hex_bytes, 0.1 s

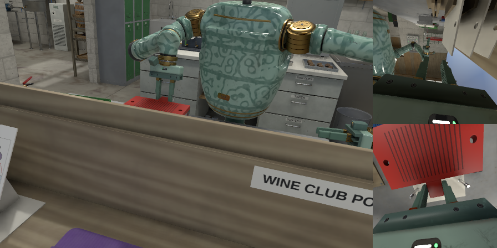R -57 352 967, -5 98 -17, -96 1 30, 36. L 437 356 763, -96 6 28, -29 -15 -95, 30. Base. Camera 527, 3 42 91, 100 -7 0

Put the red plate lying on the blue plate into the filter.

800800800800800800C528308907E57FB7FA776B9A800800800
